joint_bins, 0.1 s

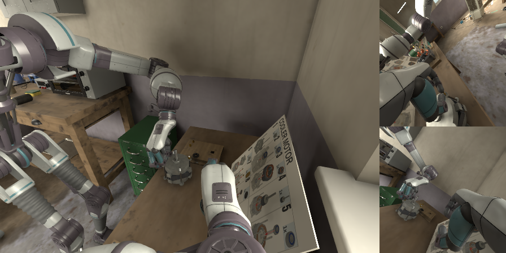R joints 76 30 -42 71 119 -80 -76, 770 -64 169, -9 56 -82, -14 81 57, 19, tips 24 31 133, 25 86 135, 8 54 93. L joints 81 55 -73 121 82 -54 -40, 559 86 80, 18 -2 -98, 10 100 0, 0, tips 24 -46 133, 28 -71 135, 9 -55 80. Torso joints 459. Base. Camera 811 -359 535, -27 82 -51, 96 28 -4

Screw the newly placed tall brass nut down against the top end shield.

128 128 128 128 128 128 128 41 128 128 128 128 128 128 128 128 128 130 123 128 121 143 116 99 0 128 129 128 128 127 128 128 128 128 128 128 128 128
